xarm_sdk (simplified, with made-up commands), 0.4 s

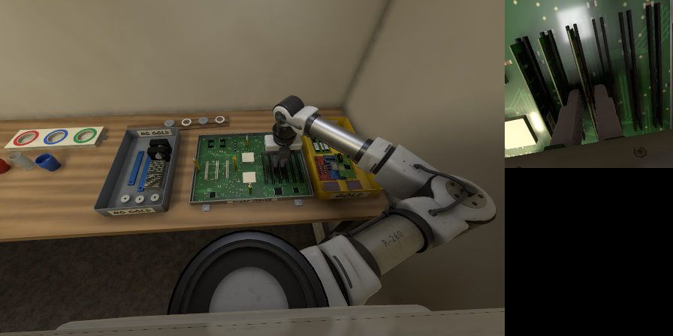R 654 -114 856, 0 0 -100, 2 -100 0, 14. Base. Head -2 54. Camera 243 -3 1408, 58 -2 -81, -4 -100 0
arm.set_servo_cartesian([654.4, -113.7, 856.3, -179.9, -0.1, 1.3])
arm.set_gripper_position(110)
base.move(0.0, 0.0, 0.0)
head.move(-2.3, 54.5)

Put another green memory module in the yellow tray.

arm.set_servo_cartesian([654.4, -113.7, 856.5, -179.9, -0.1, 1.3])
arm.set_gripper_position(2)
